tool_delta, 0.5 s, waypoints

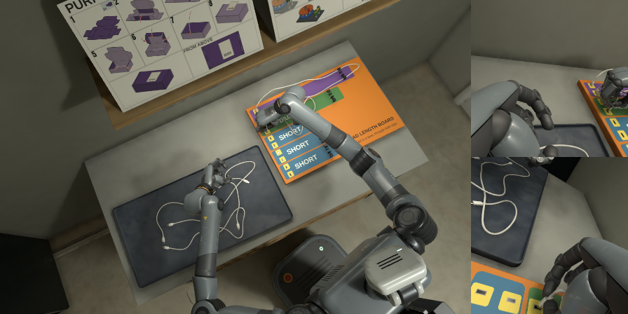R 46 1467 559, -3 99 -12, -98 -5 -17, 0, tips 16 33 108, 24 49 109, 6 44 64, -13 42 57. L -103 1392 360, 72 64 26, 46 -17 -87, 9, tips 18 -28 107, 26 -64 109, 6 -44 74, -13 -40 67. Base. Camera 1508, -5 96 29, 100 5 0

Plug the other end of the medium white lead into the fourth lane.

R499500509499502498501t504517491i499485488m500500500r500499500 L500500500500500500499t500500500i500500500m500500500r500501499 B500500500
